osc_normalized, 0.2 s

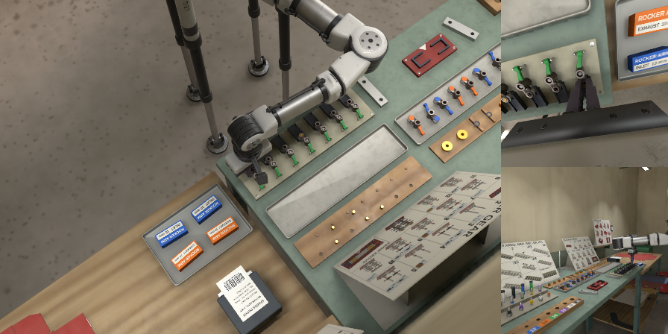R 641 -178 894, -1 0 -100, 22 -97 0, 7. Base. Camera 1161 -326 2236, -36 10 -93, 40 92 -5

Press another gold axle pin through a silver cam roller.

[0.000, 0.000, 0.000, 0.000, 0.000, 0.000, 0.59, 0.000, 0.000, 0.000]
